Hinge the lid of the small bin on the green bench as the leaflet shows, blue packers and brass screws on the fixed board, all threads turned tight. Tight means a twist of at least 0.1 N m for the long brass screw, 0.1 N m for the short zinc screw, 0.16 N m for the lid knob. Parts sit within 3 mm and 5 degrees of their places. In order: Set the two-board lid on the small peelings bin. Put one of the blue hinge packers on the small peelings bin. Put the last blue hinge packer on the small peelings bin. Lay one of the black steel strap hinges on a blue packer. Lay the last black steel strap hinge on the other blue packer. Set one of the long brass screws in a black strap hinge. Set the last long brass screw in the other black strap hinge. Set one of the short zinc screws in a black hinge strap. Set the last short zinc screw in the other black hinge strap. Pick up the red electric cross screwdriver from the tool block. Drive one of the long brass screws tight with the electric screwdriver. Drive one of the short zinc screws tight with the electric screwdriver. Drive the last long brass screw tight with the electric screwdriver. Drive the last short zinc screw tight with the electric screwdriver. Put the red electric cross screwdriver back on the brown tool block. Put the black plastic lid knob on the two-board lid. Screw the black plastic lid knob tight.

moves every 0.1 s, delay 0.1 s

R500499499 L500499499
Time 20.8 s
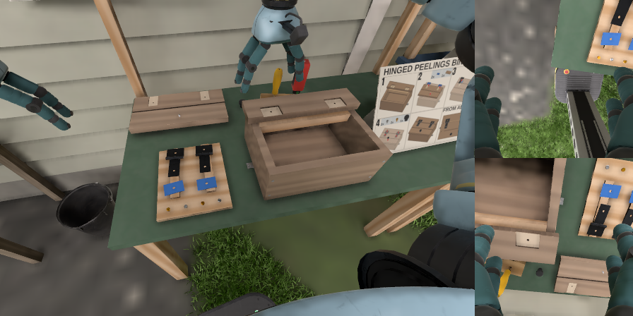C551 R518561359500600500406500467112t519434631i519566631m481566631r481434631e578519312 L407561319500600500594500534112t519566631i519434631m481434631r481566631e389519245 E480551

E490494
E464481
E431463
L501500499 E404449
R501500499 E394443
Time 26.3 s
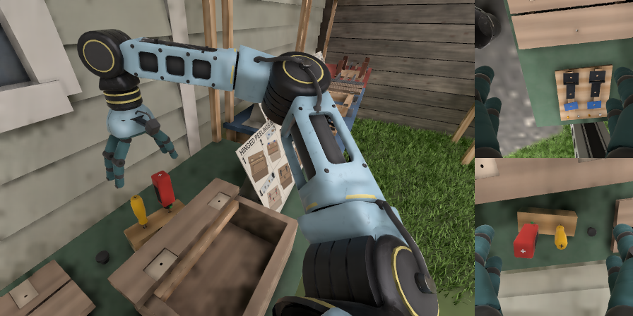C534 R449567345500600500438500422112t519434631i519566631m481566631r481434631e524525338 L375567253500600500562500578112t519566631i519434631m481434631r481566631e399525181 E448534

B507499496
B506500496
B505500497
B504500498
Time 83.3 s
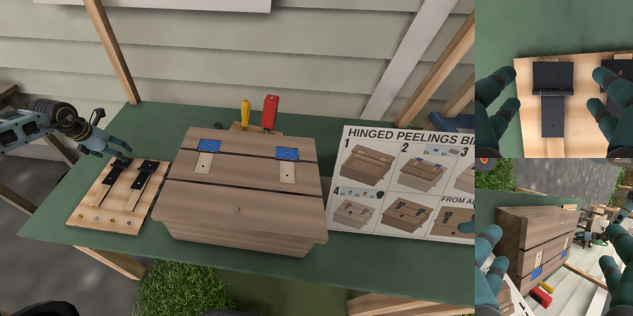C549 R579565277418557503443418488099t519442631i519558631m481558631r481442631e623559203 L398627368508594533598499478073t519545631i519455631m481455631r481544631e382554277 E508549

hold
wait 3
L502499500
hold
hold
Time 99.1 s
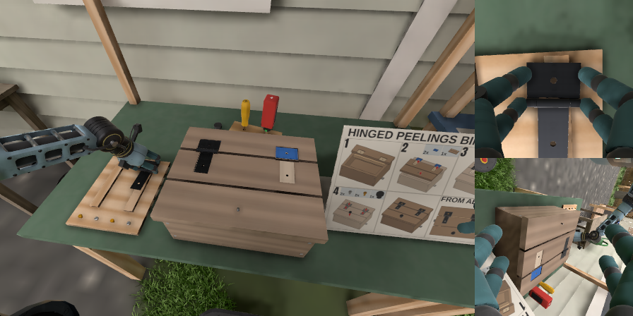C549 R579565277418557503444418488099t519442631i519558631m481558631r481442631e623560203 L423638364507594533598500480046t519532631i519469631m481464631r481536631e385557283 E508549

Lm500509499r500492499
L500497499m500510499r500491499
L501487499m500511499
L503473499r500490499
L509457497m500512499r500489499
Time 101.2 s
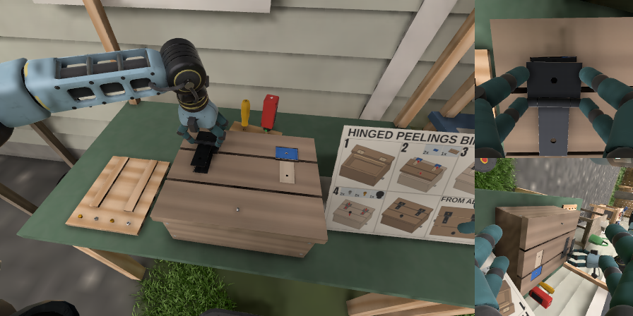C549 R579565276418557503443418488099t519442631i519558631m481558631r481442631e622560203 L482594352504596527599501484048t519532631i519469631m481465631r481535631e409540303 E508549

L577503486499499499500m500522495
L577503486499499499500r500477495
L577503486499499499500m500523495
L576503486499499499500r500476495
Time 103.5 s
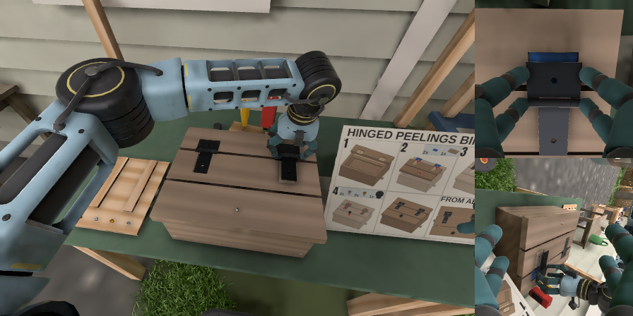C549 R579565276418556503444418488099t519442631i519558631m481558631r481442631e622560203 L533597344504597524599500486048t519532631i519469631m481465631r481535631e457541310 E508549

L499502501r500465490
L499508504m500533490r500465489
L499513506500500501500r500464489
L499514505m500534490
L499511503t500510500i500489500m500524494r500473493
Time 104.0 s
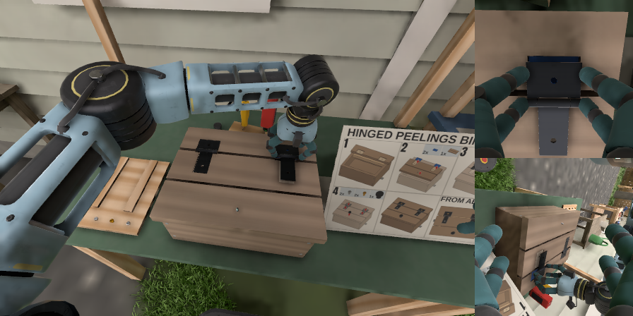C549 R579565276418556503444418488099t519442631i519558631m481558631r481442631e622560203 L533600346503597523599500486048t519532631i519469631m481465631r481535631e458542311 E508549

Lm500523495r500474494
Lm500522495r500476494
Lm500521496r500477495
Lm500520496r500478495
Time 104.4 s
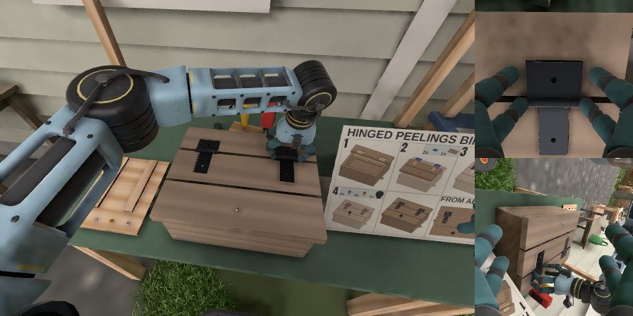C549 R579565276418556503444418488099t519442631i519558631m481558631r481442631e622560203 L533602346503597524599500486067t519542631i519458631m481465631r481535631e459544311 E508549

Lm500518497r500479495
Lm500517497r500481496
Lm500516497r500482496
Lm500515498r500484497
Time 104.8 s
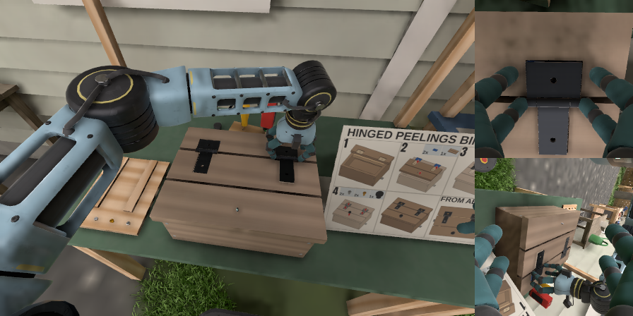C549 R579565277418556503444418488099t519442631i519558631m481558631r481442631e622560203 L533602346503597523599500486068t519542631i519458631m481464631r481535631e458544311 E508549

Lm500514498r500485497
Lm500513498r500486497
Lm500512498r500487498
Lm500511498r500489498
Lm500509499r500490499
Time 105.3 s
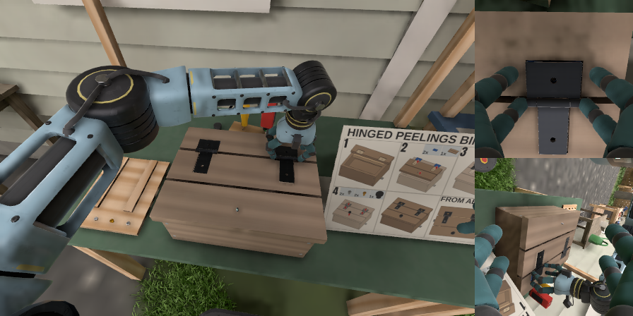C549 R579565277418556503444418488099t519442631i519558631m481558631r481442631e622560203 L533602346503597523599500486068t519542631i519458631m481464631r481535631e459544311 E508549

Lm500508499r500491499
Lm500507499r500493499
Lm500506499r500494499
Lm500506500r500495500
Lm500505500r500496500
Lm500504500r500498500
Lm500503500r500499500
L499500499m500502500r500500501
Lm500501500r500501500
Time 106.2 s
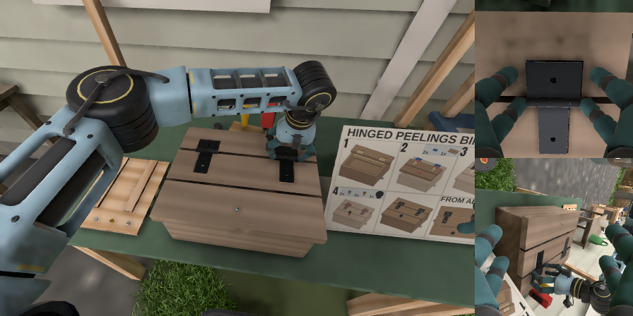C549 R579565277418556503444418488099t519442631i519558631m481558631r481442631e622560203 L533602346503597523599500486068t519542631i519458631m481463631r481536631e459544311 E508549

Lm500499500r500502500
Lr500503500
Lm500498500r500503500
Lm500498500r500504501
Lm500497500r500505501
Lm500497500r500505500
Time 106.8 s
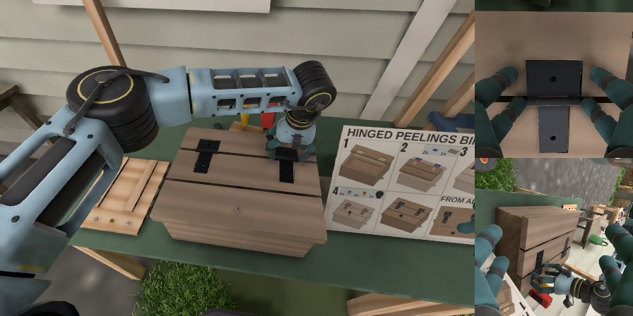C549 R579565277418556503444418488099t519442631i519558631m481558631r481442631e622560203 L533602346503597523599500486068t519542631i519458631m481460631r481539631e459544311 E508549

Lm500497500r500505500
Lr500505500
hold
Lr500504500
Lt500495500i500506500m500505500r500496500
hold
Lt500495500
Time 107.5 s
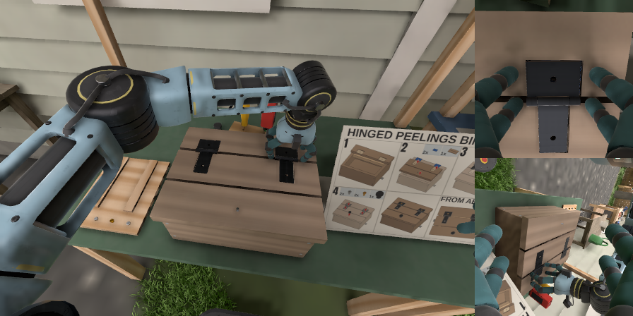C549 R579565277418556503444418488099t519442631i519558631m481558631r481442631e622560203 L534602346503597523599500486067t519541631i519458631m481459631r481542631e459544311 E508549

Lt500495500i500505500m500505500r500495500
Lt500496500i500504500m500505500r500495500
Lr500495500
Lm500501500r500495500
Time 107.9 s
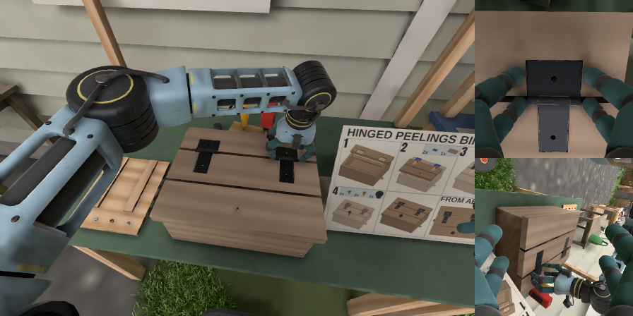C549 R579565277418556503444418488099t519442631i519558631m481558631r481442631e622560203 L533602346503597523599500486054t519535631i519465631m481463631r481539631e459544311 E508549

Lt500499500m500499500r500495500
hold
Lt500497500i500505500m500506500r500495500
Lt500493499i500510499m500512499r500490499
L498499500t500491498i500514497m500516497r500486498
L499498500t500495499i500509498m500513498r500488498
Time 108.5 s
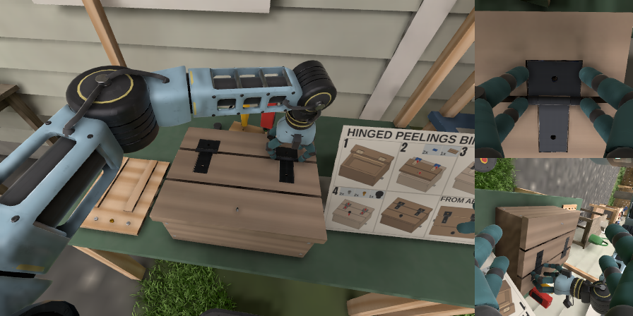C549 R579565277418556503444418488099t519442631i519558631m481558631r481442631e622560203 L533602346503597523599500486045t519531631i519470631m481465631r481537631e458544311 E508549

Lt500505500i500497500m500504499r500495499
Lt500514501i500484502m500495500r500503500
Lt500515501i500480502m500491500r500507500
Li500485501m500490500r500508500
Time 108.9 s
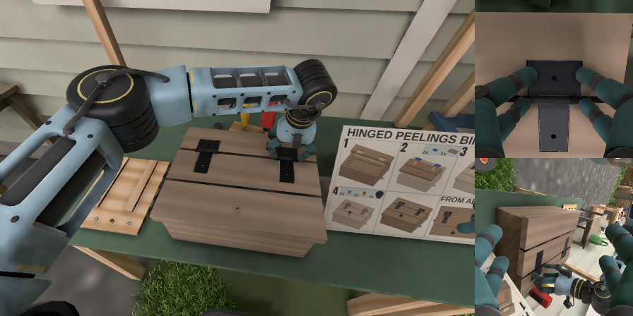C549 R579565277418556503444418488099t519442631i519558631m481558631r481442631e622560203 L534601346503597523599501486042t519531630i519473630m481466631r481536631e459543311 E508549

Lm500493500
Lm500497500r500502500
Lt500501500
Lm500501500
hold
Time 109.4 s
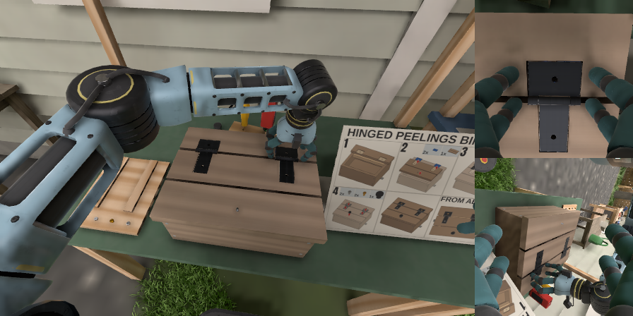C549 R579565276418556503444418488099t519442631i519558631m481558631r481442631e622560203 L534601346503597524599501486067t519542631i519458631m481458631r481542631e459543310 E508549

hold
L499487499
L499474499
L499465499
L499464499
L499473498
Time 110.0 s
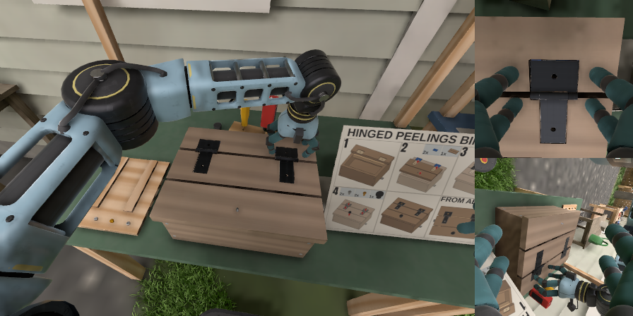C549 R579565276418556503444418488099t519442631i519558631m481558631r481442631e622560203 L534596346503597524599500486067t519542631i519458631m481458631r481542631e459541310 E508549

hold
hold
hold
hold
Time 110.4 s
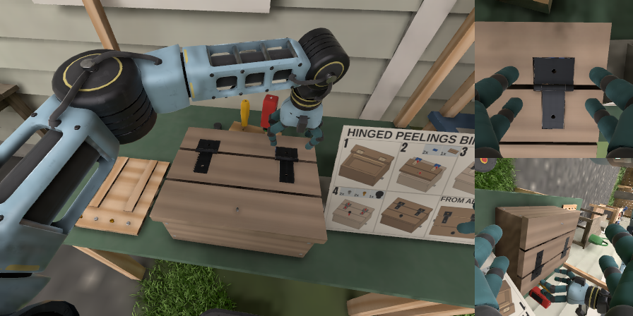C549 R579565277418556503444418488099t519442631i519558631m481558631r481442631e622560203 L534589346503597523599501486067t519542631i519458631m481458631r481542631e459538310 E508549

hold
Lt500502501i500498501m500499501r500501501
Lt500507501i500492501m500493501r500507501
Lt500513501i500484501m500484501r500515501
Lt500519500i500480500m500480500r500520500
Li500482499m500482499r500518499
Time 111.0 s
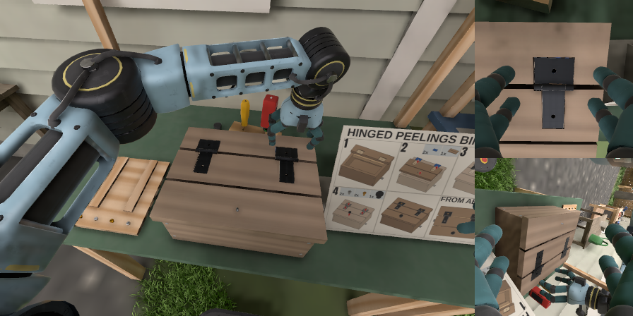C549 R579565277418556503444418488099t519442631i519558631m481558631r481442631e622560203 L534589346503597524599501486081t519548632i519452632m481452632r481548632e459538310 E508549

Lt500512499
Lt500505499
hold
hold
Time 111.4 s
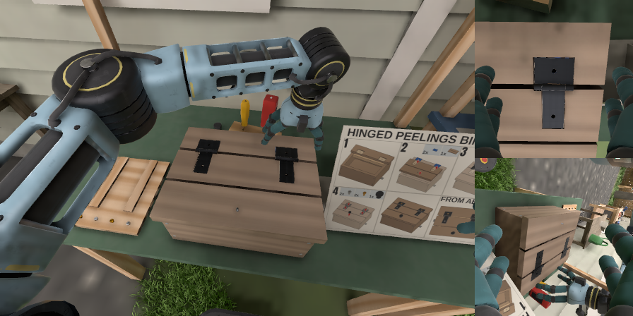C549 R579565277418556503444418488099t519442631i519558631m481558631r481442631e622560203 L534589346503597524599501486112t519566631i519434631m481434631r481566631e459538310 E508549

L484500498499500500500t500488500i500512500m500512500r500487500
L468500497
L447499496498499500500t500488500i500511500m500511500r500488500
L433499495497500500500t500489500i500510500m500510500r500489500
L424499493496500500500t500488497i500511500m500511500r500488498
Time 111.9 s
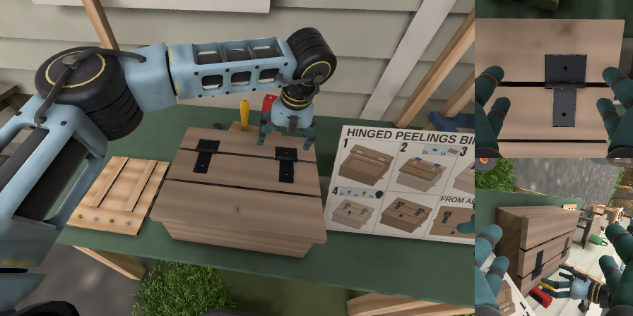C549 R579565277417556503444418488099t519442631i519558631m481558631r481442631e622560203 L527589346503597523599500486093t519554631i519445631m481445631r481554631e451538311 E508549

L420500492t500489492i500511497m500511496r500488494e427499495
L418500492496500501500t500486485i500510491m500511490r500487487e426498488
L417500492496500501500t500485484i500513485m500514484r500484483e429501483
L417500492495500501500t500487487i500515483m500515484r500487485
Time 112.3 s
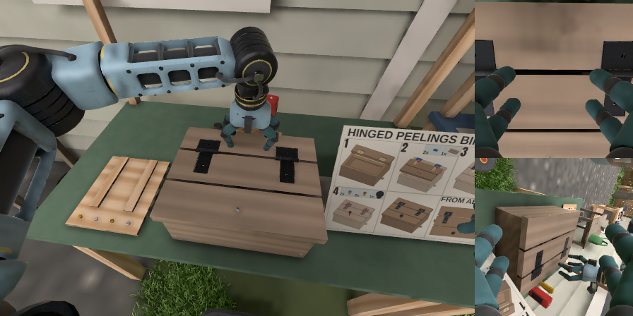C549 R579565276417556503444418488099t519442631i519558631m481558631r481442631e622560203 L505589344503598521599499486066t519539624i519457629m481457628r481541626e429537310 E508549

L417500492t500491491i500513486m500512487r500490489
L417500492496499501500t500492495i500510490m500509491r500492493
L418500492496500501500t500493497i500509494m500508494r500492496
L418500492496500502500t500497499i500509497m500508497r500495498
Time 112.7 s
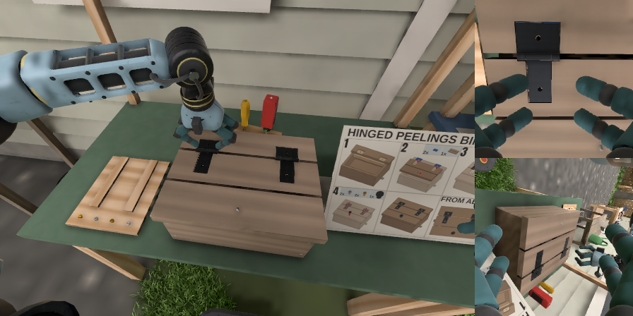C549 R579565276417556503444418488099t519442631i519558631m481558631r481442631e622560203 L480590342503598517599499486036t519524610i519472612m481473612r481526611e408539303 E508549

L418500492496500502500t500497500i500503499m500503499r500497499
L418502492496500502500t500500501i500502499m500502499
L418504491496500501500t500498499i500502498m500502498r500496498
L421513487496500501500t500499500i500501500m500501500r500499500
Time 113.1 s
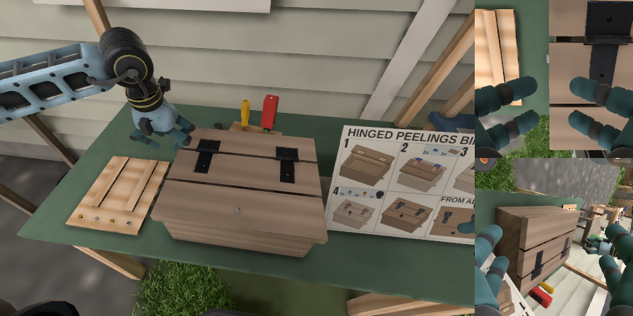C549 R579565277417556503444418488099t519442631i519558631m481558631r481442631e622560203 L456590340502599514599500486025t519520609i519479609m481479609r481522609e392543290 E508549

L424522483496500501500t500498499i500503499m500503499r500497499
L430534479496500501500
L435542476496500501500t500500501i500501500m500501500r500499500
L440547474496500501500t500501501m500500501r500500501
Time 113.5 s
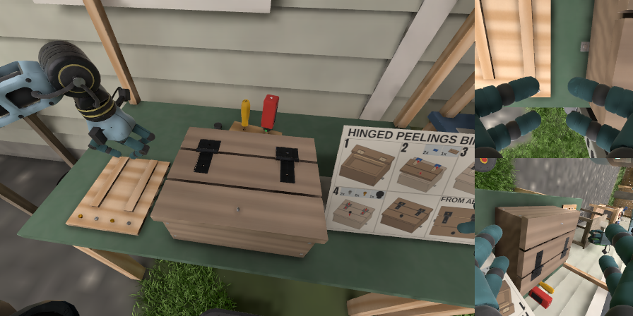C549 R579565277418556503444418488099t519442631i519558631m481558631r481442631e623560203 L433595336502599510599499486022t519519609i519481608m481481608r481519608e381548275 E508549

L442549473496499501500
L443550472
L442551472497500501500
L443551472497500501500e495508460
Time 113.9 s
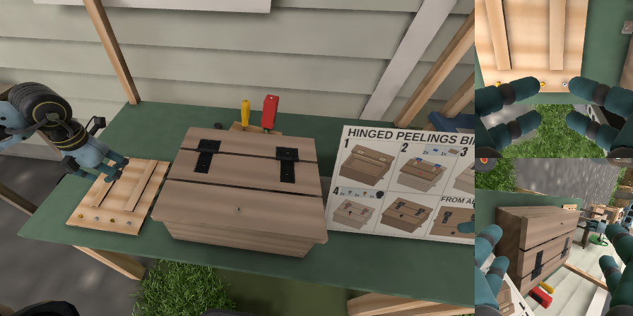C549 R579565277418557503444418488099t519442631i519558631m481558631r481442631e623560203 L415610329502600506599499486022t519519609i519481609m481481609r481519609e375552260 E508549

L442550472497500501500e497506465
L443550472497500501500e499507470
L445548473497500501500
L452542476497500501500
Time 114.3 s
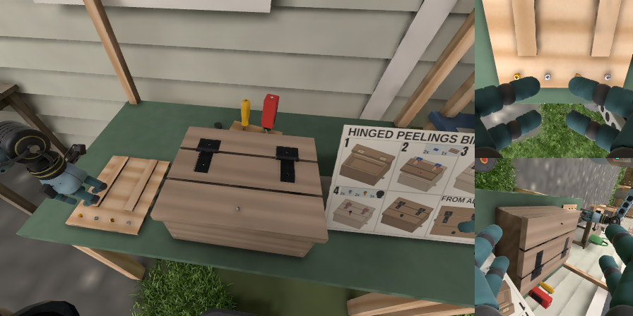C549 R579564277418557503444418488099t519442631i519558631m481558631r481442631e623560203 L398625321502600503599499486022t519519609i519481609m481481609r481519609e374554249 E508549

L461534480
L475522487
hold
L494504497500500501500
